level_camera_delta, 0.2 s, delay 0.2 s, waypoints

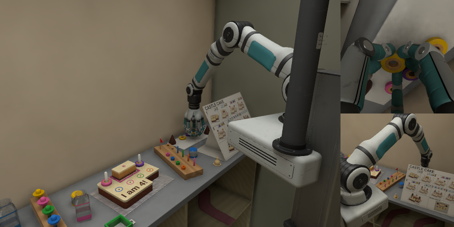R 125 537 1271, 0 100 0, -47 0 88, 31, tips 0 -18 146, 13 -4 146, 12 15 146, -19 27 146, -31 -10 146. Camera 1441, 0 31 95, 100 1 0

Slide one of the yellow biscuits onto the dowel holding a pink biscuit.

R484460478500500500486t500507496i490503494m493492495r508489494l512505496
